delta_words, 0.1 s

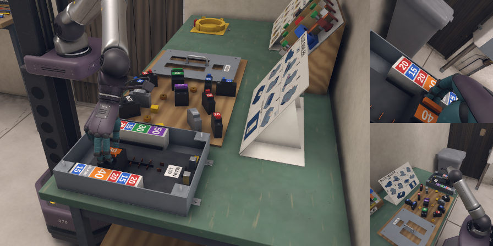R -194 588 722, 1 100 1, -28 1 -96, 36, tips 16 21 124, 24 72 125, 6 72 125, -11 42 56, -22 42 51. Base. Camera 672, 0 56 83, 100 -1 0

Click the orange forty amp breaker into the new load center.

R down 6 away 1 tipnear 1 close 15t503528492i499488497m500486495r500500500l501499501 B500500500
